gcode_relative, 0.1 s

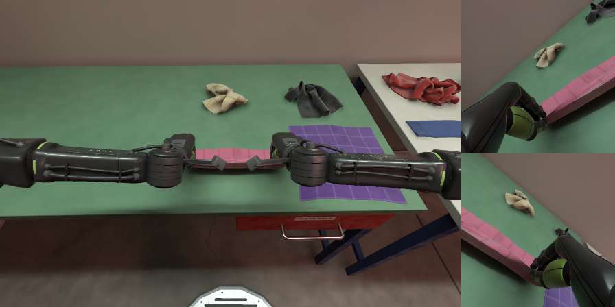R 483 -126 894, 21 2 -98, 98 2 21, 0, tips 15 39 125, 21 52 126, 4 51 125, -13 47 122, -28 49 109. L 480 115 891, 21 1 -98, -98 -3 -21, 0, tips 15 -33 125, 21 -49 125, 4 -49 126, -13 -47 122, -28 -48 109. Base. Head 0 52. Camera 99 0 1404, 62 0 -79, 0 -100 0

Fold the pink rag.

T1 G91 G1 X-7.9 Y-0.2 Z-6.0 A0.0 B-0.4 C0.0 S0.0
T2 G91 G1 X-7.8 Y-0.1 Z-6.5 A0.2 B-0.5 C0.0 S0.0
